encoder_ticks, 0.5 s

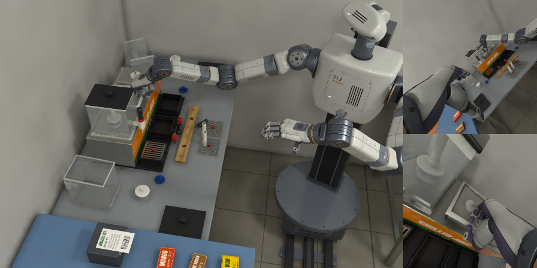R joints 25 55 25 70 9 -88 28, 425 -791 203, -8 -6 -100, 32 -95 3, 1, tips 18 34 107, 19 54 108, 7 45 62, -10 43 56, -22 42 51. L joints 84 7 -42 69 97 -82 -30, 573 -88 458, 0 -36 -93, 0 93 -36, 96, tips 15 12 123, 21 -106 124, 4 -106 125, -13 -107 122, -28 -104 102. Torso joints 620. Base. Camera 1542 194 1527, -59 -35 -73, -52 85 1
2331,2673,2336,2844,2146,1045,2367,1,18,34,107,19,54,108,7,45,62,-10,43,56,-22,42,51,3009,2132,1571,2830,3149,1118,1701,96,15,12,123,21,-106,124,4,-106,125,-13,-107,122,-28,-104,102,620,0,0,2048

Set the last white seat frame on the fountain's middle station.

2307,2664,2358,2848,2149,1059,2368,0,19,37,105,20,47,103,7,44,63,-10,44,56,-22,42,51,3009,2132,1571,2830,3148,1118,1701,96,15,12,123,21,-106,124,4,-106,125,-13,-107,122,-28,-104,102,620,0,0,2048
